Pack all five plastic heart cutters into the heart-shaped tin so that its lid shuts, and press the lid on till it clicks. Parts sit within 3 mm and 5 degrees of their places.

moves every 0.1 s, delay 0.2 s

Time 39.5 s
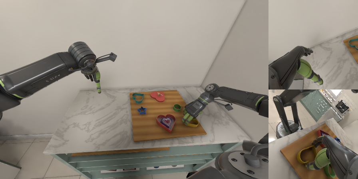C539 R592635343499600501410499457066t515505625i524587625m506586626r490540566l478539559e623558289 L453578358500600499538500407096t515512623i521394624m504394625r487393622l472396602e409544281

R500483499t501512499i499493500m501494499r500500497l501501497
R499479498500499500500r500500497
R495478497500496500500r500500497l501500498
R490480496500492499500t500511500r500500497l500500498
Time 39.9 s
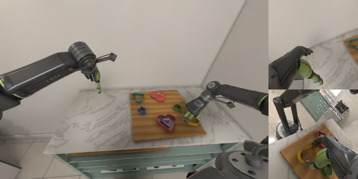C539 R592630343499600501410499457063t515508624i524587625m506585625r490540562l479540556e623557288 L453578358500600499538500407096t515512623i521394624m504394625r487393622l472396602e408544281

R482484495500486500500
R475489493500479500500r500501497l500500498
R469495491500472500500
R466498491501468500500l500501498
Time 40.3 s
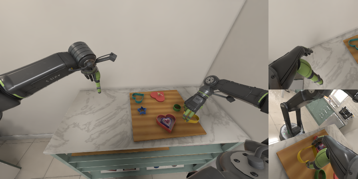C539 R586622342499600501418499443063t515508625i524587625m506585625r490540559l479540553e623557289 L453578358500600499538500407096t515512623i521394624m504394625r487393622l472396602e408545281

R465499493500467500500r499501499e482515528
R466499494500467500500
R467501496500467500500
R469505497500468500500r500501499l500501499
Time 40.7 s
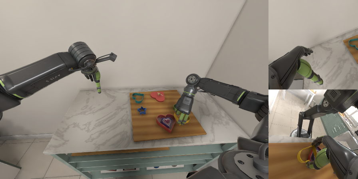C539 R572622339499600501453500412063t515508625i524587625m506585625r490541557l478541551e618563298 L453578358500600499538500407096t515512623i521394624m504394625r487393622l472396602e409545281

R473505499500472500500
R478505501500477500500
R484504501500484500500
R490502500500490499500e489501510
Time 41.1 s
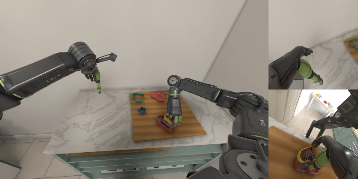C539 R561624338499600500492500400063t515508625i524587625m506585625r490542556l478542551e608569309 L453578358500600499538500407096t515512623i521394624m504394625r487393622l472396602e409544281

R496500499501495500500e494498506
Re498499502
R500499498500500500500
hold
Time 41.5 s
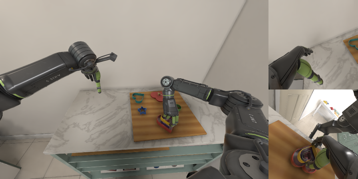C539 R556625339499600501510501401063t515508625i524587625m506585625r490542556l478542550e603570313 L454578358500600499538500407096t515512623i521394624m504394625r487393622l472396602e409544281

hold
R497499499500501499500
R496500499500502498500
R496501499
R497502499500501499500e496498504
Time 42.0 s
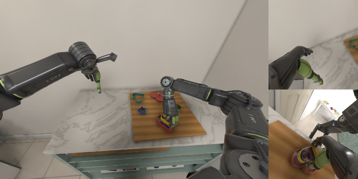C539 R556625339500600500510500400063t515508625i524587625m506585625r490542556l478542550e602571313 L453578358500600499538500407096t515512623i521394624m504394625r487393622l472396602e409544281

R498503499e497497503
R499503499e497498503
R500505498
R500505498
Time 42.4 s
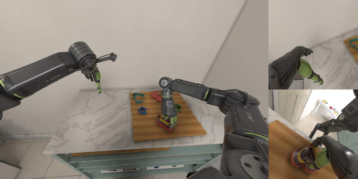C539 R555627339502600500508500400063t515508625i524587625m506585625r490542556l478542550e601570315 L453578358500600499538500407096t515512623i521394624m504394625r487393622l472396602e409544281

R500504498
R500504498t501510500i498494500m501495500r500501500
R500503498t501505500i499497500m500498500
Rt500499500i500501500m500501500r500499500
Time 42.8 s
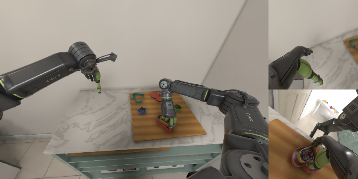C539 R555629339502600500508500400063t515508625i524587625m506585625r490542556l478542550e601570315 L453578358500600499538500407096t515512623i521394624m504394625r487393622l472396602e409544281

Rt500498500i500503500m500503500r500499500
Rt500498500i500503500
hold
hold
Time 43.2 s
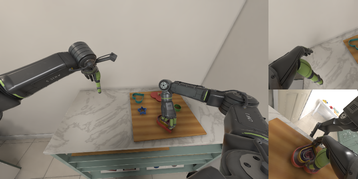C539 R555631339502600500508500400065t515506625i524588625m506586625r490542556l478542550e601571314 L453578358500600499538500407096t515512623i521394624m504394625r487393622l472396602e409544281

Ri500499500m500502500r500499504l501498502
Rr500499503l501498505
Rr500499507l500499504
Rl500499506
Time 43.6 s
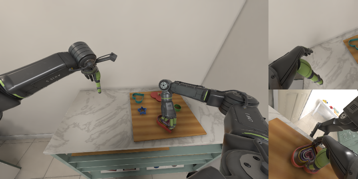C539 R555630339502600500508500400069t515505625i524590625m506588625r490542557l478541551e601571314 L453578358500600499538500407096t515512623i521394624m504394625r487393622l472396602e409544281

Rr500499504
R499496499r500500502
R499492499t500497500i499503500m500503500r500500502l501500502
R498486501500502500500t500485499i499514500m500515500
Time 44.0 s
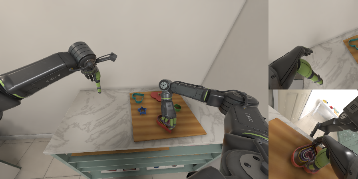C539 R555630339502600500508500400069t515505625i524589625m506589625r490540564l478539558e601571314 L453578358500600499538500407096t515512623i521394624m504394625r487393622l472396602e409544281

R495482505500506499500t500484498m500516500
R490485512500512499500i500509499
R484491520500519500500i500504499
R479496527500525500500t500498500
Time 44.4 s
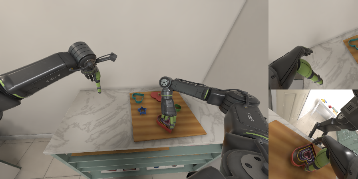C539 R554625340502600500504500400095t515492624i523602626m506602625r490540566l479539560e601570315 L453578358500600499538500407096t515512623i521394624m504394625r487393622l472396602e409544281

R475498532500530500500m500501500
R473499534501532500500e480501513
R473499534501533500500e481498512
R473499534501533500500e481501510
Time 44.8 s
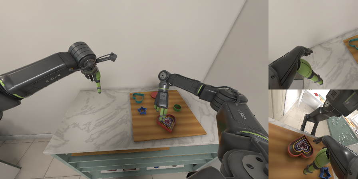C539 R546623352502600498469499405096t515487623i523606624m506606625r490540566l479539560e594571320 L453578358500600499538500407096t515512623i521394624m504394625r487393622l472396602e409544281

R473499534502533499500
R473500534502533499500
R473499535502533500500
R474499535502533500500
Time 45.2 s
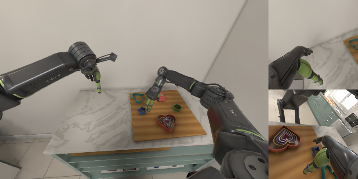C539 R536623365501600498432499427096t515488623i523606624m506606625r490540566l479539560e586571324 L454578358500600499538500407096t515512623i521394624m504394625r487393622l472396602e409544281

R473499535502533500500
R473500534502533501500
R473502534502533500500e482499506
R476504531502530500500e482498506
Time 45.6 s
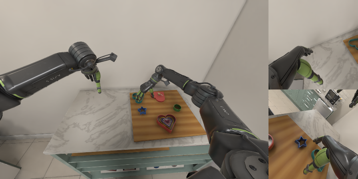C539 R523624383501600498403500475096t515488623i523606624m506606625r490540566l479539560e579572327 L454578358500600499538500407096t515512623i521394624m504394625r487393622l472396602e409544281

R479504526502525500500
R485504518502518500500
R490503511502512500500
R495502505501507500500
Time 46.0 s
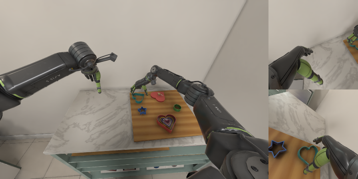C539 R513625397500600499402500518096t515488623i523606624m506606625r490540566l479539560e571572329 L454578358500600499538500407096t515512623i521394624m504394625r487393622l472396602e409544281

hold
hold
R500498498
hold
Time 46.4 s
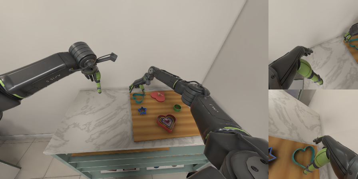C539 R510627401499600499405500530096t515488623i523606624m506606625r490540566l479539560e569572330 L454578358500600499538500407096t515512623i521394624m504394625r487393622l472396602e409544281

hold
R501503499501500500500
R502508499
R502511498501501500500
R501511498t500501500i500498501m500499500
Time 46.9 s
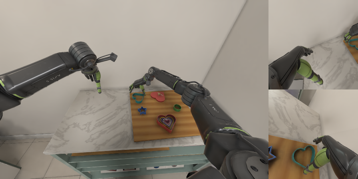C539 R511628401499600500405499530096t515488623i523606624m506606625r490540566l479539560e569573330 L454578358500600499538500407096t515512623i521394624m504394625r487393622l472396602e409544281

R500510498t500505502i500496502m500497501r500500499l500500499
R499507498t500504501m500495500r500500501l500501500
R499503498t500508501i500495500l500501500
R500501499i500495500m500496500r500500501l500500501
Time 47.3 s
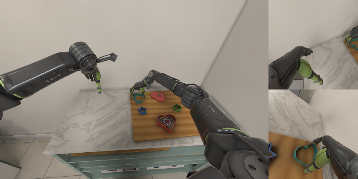C539 R511633401499600501405499531096t515491624i523602625m506604626r490540565l479539559e569575329 L454578358500600499538500407096t515512623i521394624m504394625r487393622l472396602e409544281

Rt500505500i500496500m500495500l500499500
R500499498t500499500i500501500
Rt500504501i500498501m501500500r500500499
Rt500510502i500495501m500499500r500500498l500501498
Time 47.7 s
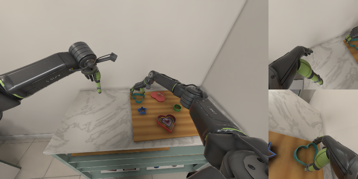C539 R511634401499600501405499531090t515494624i524599625m506599625r490540567l479539560e568576329 L454578358500600499538500407096t515512623i521394624m504394625r487393622l472396602e409544281

Rt500515502i500493501m500496500r500500497l501500497
Rm500494501r500500497l501501497
R499496498i499493501r500500497l501501497
R499492498r500500497
R500486498m500495500r500500497l500500498
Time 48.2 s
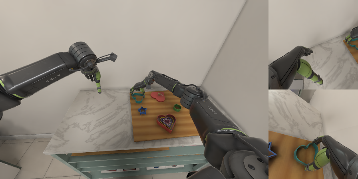C539 R511634401500600501405499531088t515496625i524599625m506600625r490540563l479540557e568576329 L454578358500600499538500407096t515512623i521394624m504394625r487393622l472396602e409544281

R500480498r500500497l500500498
R500477498500502500500
R501478496500505500500r500501497l500501498
R505482494500511500500e518488498
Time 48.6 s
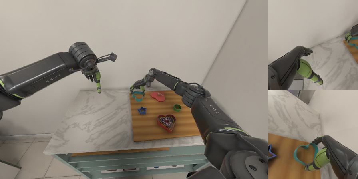C539 R511629401499600501405499531088t515496625i524598625m506600626r490540560l479540554e570574329 L454578358500600499538500407096t515512623i521394624m504394625r487393622l472396602e409544281

R509487491500518500500
R514492487500525500500r499501499l500501499
R518496483500530501500
R521497480499533501500
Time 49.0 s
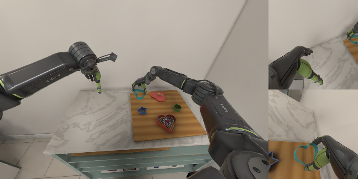C539 R514622398500600501414499550088t515496625i524598625m506600625r490541557l479541552e579569328 L454578358500600499538500407096t515512623i521394624m504394625r487393622l472396602e409544281

R524498478499533501500r500501499
R526499475499534500500
R529499471499534500500
R530498468499534500500
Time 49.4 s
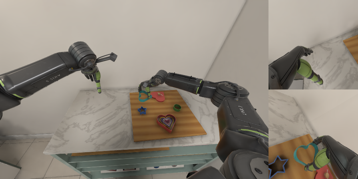C539 R524621390499600501447498585088t515496625i524598625m506600625r490542556l478542551e594565321 L454578358500600499538500407096t515512623i521394624m504394625r487393622l472396602e409544281

R532499465499534500500
R533499461499535500500
R533499457499535500500
R532500453498534499500e513497487
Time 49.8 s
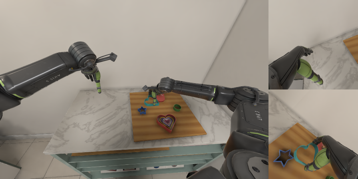C539 R538621376499600501495499600088t515496625i524598625m506600625r490542556l478542551e605564313 L453578358500600499538500407096t515512623i521394624m504394625r487393622l472396602e409544281

R532503449498534499500e512495488
R529505451498532499500
R524506455498528499500
R517505464498521499500
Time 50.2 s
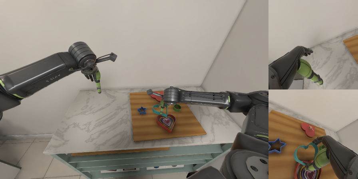C539 R552622356498600502544499590088t515496625i524598625m506600625r490542556l478542551e612563306 L453578358500600499538500407096t515512623i521394624m504394625r487393622l472396602e409544281

R511504475499514499500
R506502485499508499500
hold
hold
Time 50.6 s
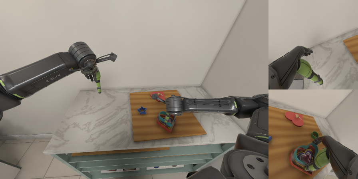C539 R558625343499600502567500574088t515496625i524598625m506600625r490542556l478542551e614563303 L453578358500600499538500407096t515512623i521394624m504394625r487393622l472396602e409544281

R499499499499500500500
hold
hold
R498499498
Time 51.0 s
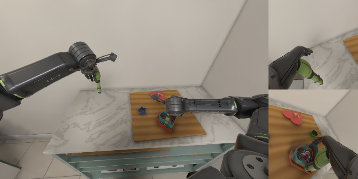C539 R559625342499600500568500573088t515496625i524598625m506600625r490542556l478542551e614563303 L453578358500600499538500407096t515512623i521394624m504394625r487393622l472396602e409545281

R497500497
R497500497t502513501
R497501497
R498503498500499500500
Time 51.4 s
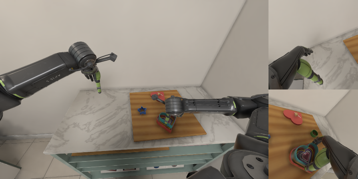C539 R558625342499600500568500573088t515496625i524598625m506600625r490542556l478542551e614564303 L453578358500600499538500407096t515512623i521394624m504394625r487393622l472396602e409544281

R499504498
R500504498t499512501
R499504498
R499505499
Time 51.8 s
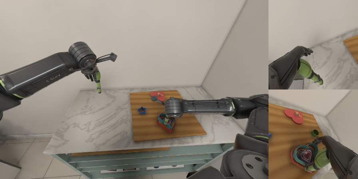C539 R557627341499600500568501574088t517496624i524599625m506600625r490542556l478542551e613564304 L453578358500600499538500407096t515512623i521394624m504394625r487393622l472396602e409544281

R499505500
R499504500
R499502499t500506501i500497501m500498500
Rt500499500i500501500m500501500
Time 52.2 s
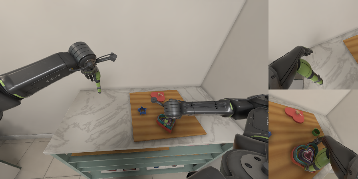C539 R557630342499600500567501574088t516496624i524599625m506600625r490542556l478542551e613565304 L453578358500600499538500407096t515512623i521394624m504394625r487393622l472396602e409544281

R499499499t500497500i500502500m500502500
R499499499t500496500i500504500m500504500
Ri500503500m500503500
Rt500498500i500501500m500499500r500500503l500498502
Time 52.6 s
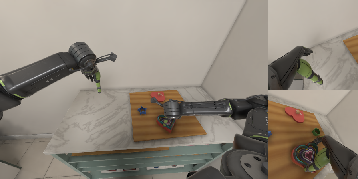C539 R557630342499600500568500574093t515493624i524601625m506602625r490542556l478542551e612565304 L453578358500600499538500407096t515512623i521394624m504394625r487393622l472396602e409544281

Ri500499500m500498500r500499504l500499503
Rm500499500r500497504l501498506
Rt500501500r500499505
Rr500499505l500500503
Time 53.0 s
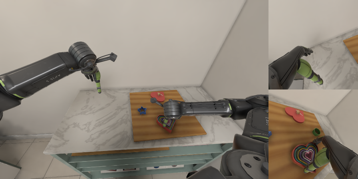C539 R557630342499600500568500574096t515491624i524602625m506602625r490542559l478540554e612566304 L453578358500600499538500407096t515512623i521394624m504394625r487393622l472396602e409544281

Rr500501503l500500502
Rr500500502
Rr500500502
Rl500500501
hold
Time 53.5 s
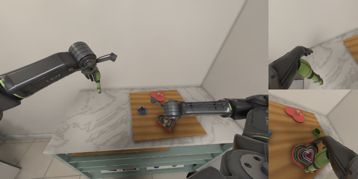C539 R557630342499600500568501574096t515492624i524603625m506602625r490540566l478539559e612566304 L453578358500600499538500407096t515512623i521394624m504394625r487393622l472396602e409544281

R500496499
R500492499t500501500i500499500m500499500
R500487502500498500500t500514500i500487500m500488500
R500482509500495500500i500487500
R499484521500489500500t500512500i500489500m500488500
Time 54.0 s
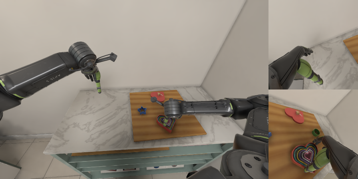C539 R557629342499600500568501574095t515492624i524602625m506602625r490540566l478539559e613565304 L453578358500600499538500407096t515512623i521394624m504394625r487393622l472396602e409544281

R499490534501482500500t499513500i500488500m500488500
R499496544501476500500t499514500i500488500m500488500
R498498551501471500500t500512500i500488500m500488500
R496498553501468500500t500499500i500499500m500499500
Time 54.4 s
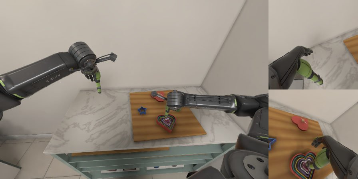C539 R557624351499600500555501584062t515509624i524585626m506586626r490540566l478539559e615563302 L453578358500600499538500407096t515512623i521394624m504394625r487393622l472396602e409545281

R495499551501467500500t501503499i500497499m500498499r500500499l501500499
R495499547501467500500t500503500i500495500m500495500r500500499l501500500e493497510
R495498543501467501500t500504500i500495500m500495500r499500500e490499512
R495498539502468501500t500503500i500497500m500495500r500500501e488502514
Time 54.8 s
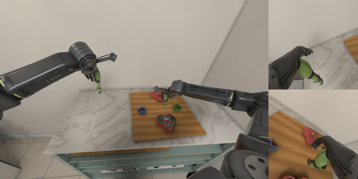C539 R556623373500600499512501599045t515517624i524577625m506578625r490540566l478539559e614562303 L453578358500600499538500407096t515512623i521394624m504394625r487393622l472396602e409544281

R496499534502469500500t500503500m500499500r500500501
R497499531502470500500t500502500i500499500m500498500
R498499528501471501500t500502500i500498500r500500499
R500502525501473500500t500499500i500501500m501500500
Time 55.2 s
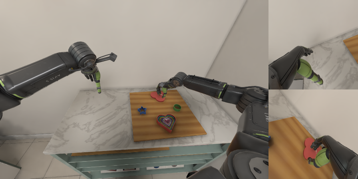C539 R555623393500600499459501591034t515522624i524571625m506572625r490540566l479539559e609562309 L453578358500600499538500407096t515512623i521394624m504394625r487393622l472396602e409544281

R501503520502475500500t499500500i500500501r500500499
R501504515501478500500t499500500r500500501
R501503510501484500500i500499500
R501502505501490500500m500499500
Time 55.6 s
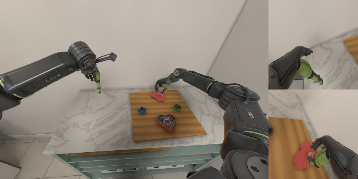C539 R555624403500600500428500569034t515523624i524571626m507571625r490540566l479539559e600566316 L453578358500600499538500407096t515512623i521394624m504394625r487393622l472396602e409544281

R501500500501495500500t501500500
hold
R500498498
hold
